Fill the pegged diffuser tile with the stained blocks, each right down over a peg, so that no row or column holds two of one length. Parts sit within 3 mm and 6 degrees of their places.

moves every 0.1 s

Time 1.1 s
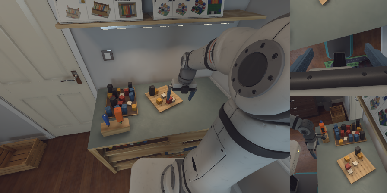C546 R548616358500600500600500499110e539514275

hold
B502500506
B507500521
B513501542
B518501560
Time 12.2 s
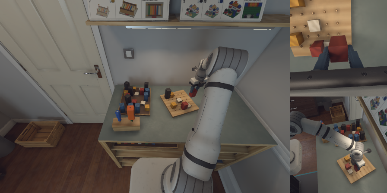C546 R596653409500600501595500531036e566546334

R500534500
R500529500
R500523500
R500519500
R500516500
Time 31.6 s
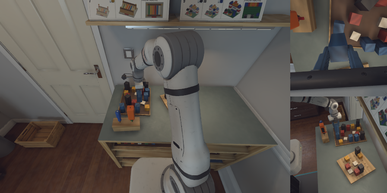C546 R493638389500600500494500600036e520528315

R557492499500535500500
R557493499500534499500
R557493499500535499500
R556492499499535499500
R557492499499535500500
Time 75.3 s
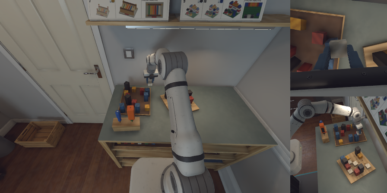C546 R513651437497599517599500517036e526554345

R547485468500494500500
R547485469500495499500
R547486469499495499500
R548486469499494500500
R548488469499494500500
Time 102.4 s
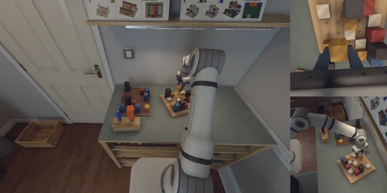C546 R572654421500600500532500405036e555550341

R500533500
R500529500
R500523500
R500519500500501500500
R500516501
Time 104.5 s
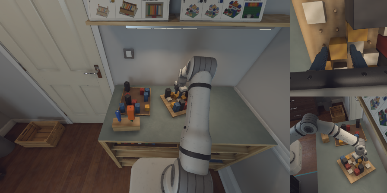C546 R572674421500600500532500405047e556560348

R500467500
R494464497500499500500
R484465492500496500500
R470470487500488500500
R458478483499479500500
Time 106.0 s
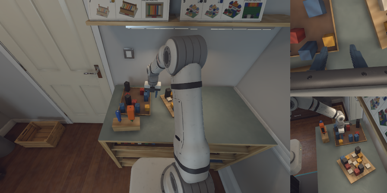C546 R512653396501600500600499494047e527534325

R468517487500491501500
R482519493
R494515498500499500500
R499508499
R500502500
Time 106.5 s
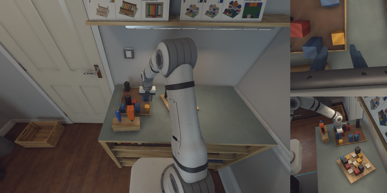C546 R505660393501600500600499500047e522536327

hold
hold
R500506500
R500514500500499500500
R500523500
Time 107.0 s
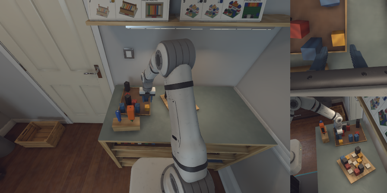C546 R505663393501600500600499500047e522538328

R500528500
R500526500
R500518500
R500508500
hold
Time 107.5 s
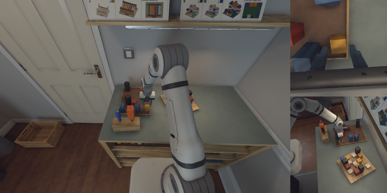C546 R505672393501600500600499501047e520543334

hold
R500500500
hold
R500503500
R500508499
R500513499
R500515500
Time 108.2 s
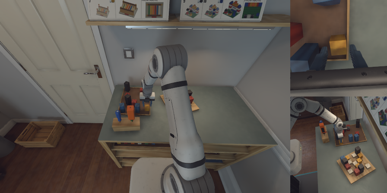C546 R505675393501600500600499501047e520544335

R500514500
R500511500
R500507500
hold
hold
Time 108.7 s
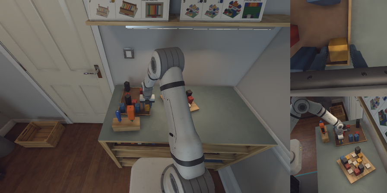C546 R505680393501600500600499501047e519547338

R500500500500500500481
hold
hold
hold
R500499499
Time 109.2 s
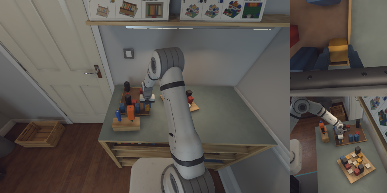C546 R505680393501600500600499501036e519547338

hold
hold
hold
R500491500
R500480500
R501470500
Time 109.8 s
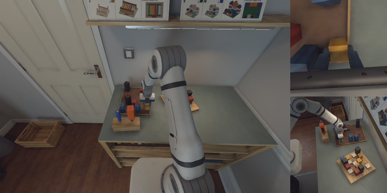C546 R505675393501600500600499501036e520545336

R505465500
R517464501500499500500
R531465501499498501500
R544471502499497501500
R550477504500495500500
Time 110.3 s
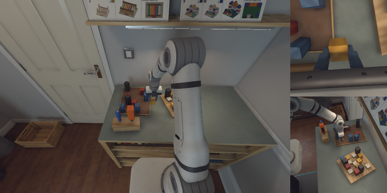C546 R518659394500600500600500504036e528536328

R553482504500494499500
R554484504500494499500
R555485504500494500500
R555486504500494500500
R555486504500494499500
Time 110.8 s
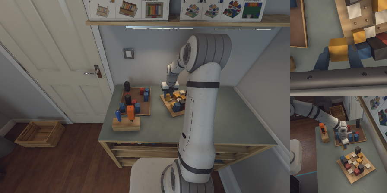C546 R546651396499600500599501515036e541533324

R555486503500494499500
R555485504500494499500
R554485504500494500500
R554486504500494500500
R555486504500494499500
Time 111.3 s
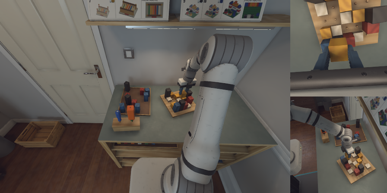C546 R574644398499600500597501526036e553533323

R555488504500494499500
R554491504500495499500
R549500503500497500500
R541508503500498500500
R525515502
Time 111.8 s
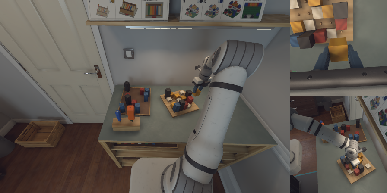C546 R598643400499600500595501532036e564538325

R511515501
R502510500
hold
hold
hold
R499508499
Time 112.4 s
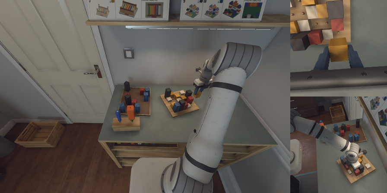C546 R599647400500600500595500532036e566540327

R499518498501500500500
R499527499
R500529500
R500526500
R500521500
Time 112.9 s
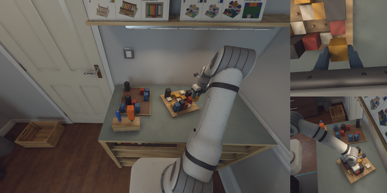C546 R599659400500600500595500532036e568544331

R500517500
R500516500
R501516501
R501516501
R500516500
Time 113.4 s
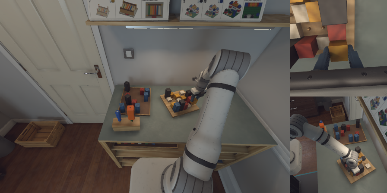C546 R599668400500600500595500532036e570548335

R500516500
R499516500
R499515500
R499513499
R500511499
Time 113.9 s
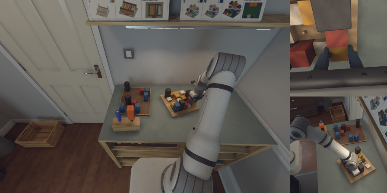C546 R599675400500600501595500532036e571552337

R500506500
hold
hold
R500501500500500500511
hold
hold
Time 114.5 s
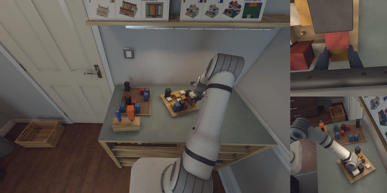C546 R599677400500600500595500532036e571553338

hold
hold
hold
R500498500
R500490500
R500480500
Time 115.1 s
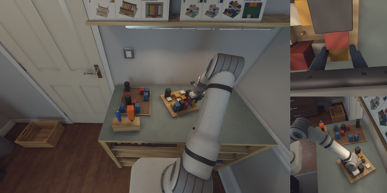C546 R599676400500600500595500532047e571552338

R500470499
R497466499
R485465500500499500500
R471469501500498500500
R457477501500494500500
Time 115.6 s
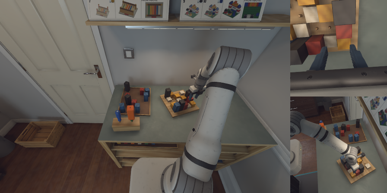C546 R593660400500600501594500533047e565543331

R448485501500490500500
R444491501500486500500
R443494501500484500500
R443496501499483500500
R443496502499483501500
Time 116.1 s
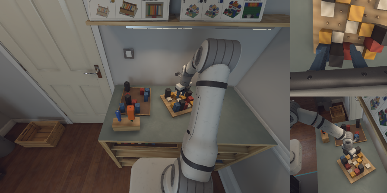C546 R566655401501600501584499554047e551537329

R442496502500483501500
R442496502500483501500
R443495501500483500500
R443496501500483500500
R443496501500483500500
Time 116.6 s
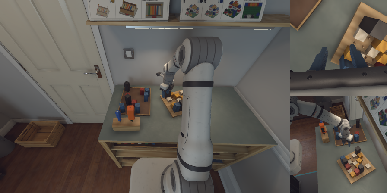C546 R537653402501600500564499577047e537536328

R443496501500483501500
R443496502500483501500
R443496502500483500500
R443495501500483500500
R442495501500483500500
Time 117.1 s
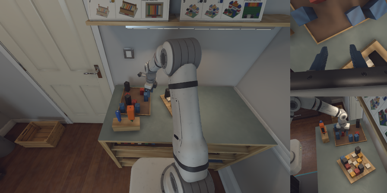C546 R508651403501600500538499593047e524537328

R443498501500485501500
R444502502500488500500
R449509502500492500500
R457515501
R473519500500499501500
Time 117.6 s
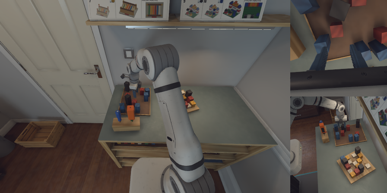C546 R481654403501600500520500598047e511543331

R488518501
R498511500
R500504500
hold
hold
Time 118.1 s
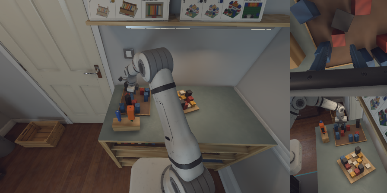C546 R478659403500600500520500598047e509546333

hold
R500506500500499500500
R500515501500498500500
R500525501
R500530501
R500529500
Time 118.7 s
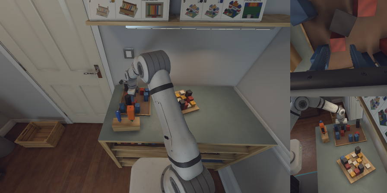C546 R478667404500600500519500598047e507550336

R500524499
R500517500
R500511500
R500506500
hold
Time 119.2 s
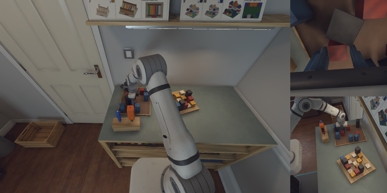C546 R478676404500600500519500598047e506554340

hold
R500499500500500500481
hold
hold
hold
hold
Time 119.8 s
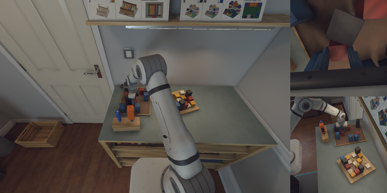C546 R478676404500600500519500598036e506554340

hold
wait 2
R500490499
R500480499
R500469500
R500464500
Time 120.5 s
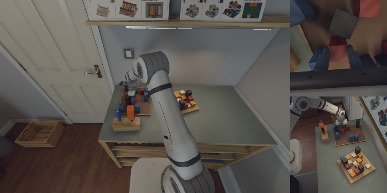C546 R478667404500600500519500598036e507551337

R500462500
R501461499
R501461499
R502462500
R512464502500501500500
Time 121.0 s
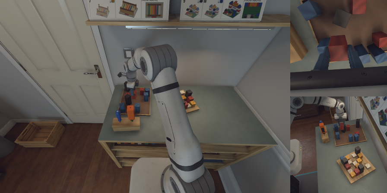C546 R478648404500600501519499598036e510542330

R524467504500504500500
R540475506499511500500
R550483508499518500500
R555489510500522500500
R557492510500523500500
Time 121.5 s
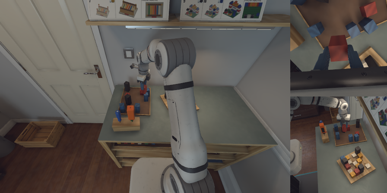C546 R501638408500600500543500590036e521536327

R557494509500524499500
R557495509500524499500
R557495510500524499500
R557495510500524500500
R557495510500524500500
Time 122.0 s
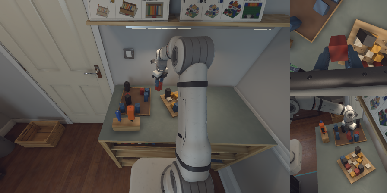C546 R530635413500600500577500564036e534536328

R557495510500524500500
R557497509500524500500
R557500509500522499500
R552507509500516499500
R543514508500509499500
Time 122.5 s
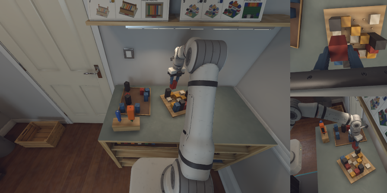C546 R557636417500600499594500533036e546539332

R527519505
R513518502
R503511500500500500500
hold
hold
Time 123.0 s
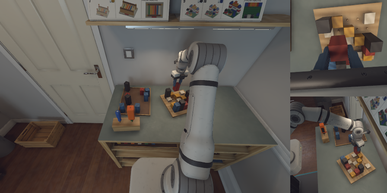C546 R563642418500600499595500532036e549542335

hold
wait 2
R499503499501500500500
R499506499
R499509499
R500512500
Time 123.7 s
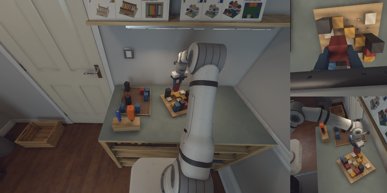C546 R562644418500600500595500532036e549543335

R500515500
R500516500
R500517500
R500517499
R500517499
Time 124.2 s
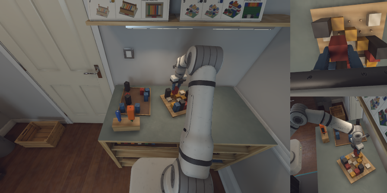C546 R562653418500600500595500532036e550546338

R500516500
R500516500
R500516500
R500516500
R501516501
